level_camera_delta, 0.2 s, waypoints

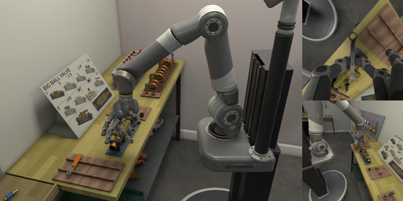R -148 801 1054, -8 100 -3, -92 -9 -38, 7, tips 0 -17 175, 30 95 176, 0 14 177, -30 94 176. Base. Camera 932, -2 52 85, 100 4 0

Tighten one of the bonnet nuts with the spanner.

R504527496500492499493t500510496i500500500m500485494r500500500 B500500500
